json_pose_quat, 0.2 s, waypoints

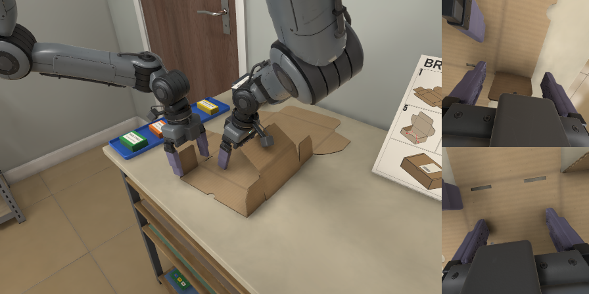R 375 54 18, 0 31 -95, 100 1 0, 93. L 260 107 45, 0 -14 -99, -100 -1 0, 90. Base. Camera -183 -434 560, 59 57 -57, 65 -76 -8
{"right": {"position": [0.375, 0.054, 0.018], "rotation": [0.111, -0.695, -0.702, -0.110], "gripper": 0.093}, "left": {"position": [0.260, 0.107, 0.045], "rotation": [0.049, 0.710, -0.701, 0.048], "gripper": 0.090}, "base": [0.000, 0.000, 0.000]}

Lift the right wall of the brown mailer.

{"right": {"position": [0.373, 0.052, 0.007], "rotation": [0.112, -0.695, -0.701, -0.110], "gripper": 0.094}, "left": {"position": [0.259, 0.123, 0.026], "rotation": [0.050, 0.697, -0.713, 0.047]}}
